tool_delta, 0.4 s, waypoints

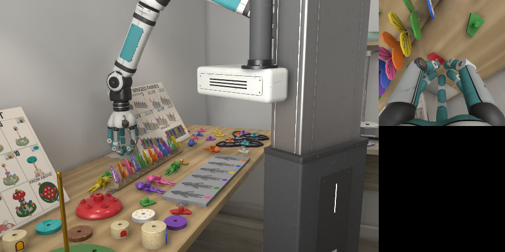R -244 347 1220, 1 100 0, -80 1 61, 22, tips 0 -19 147, 18 -6 147, 11 15 146, -11 15 146, -18 -6 147. Base. Camera 407, 0 21 98, 100 2 0

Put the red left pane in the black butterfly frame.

R495492526518489501499t500501500i500500500m500500500r499500500l500500500 B500500500
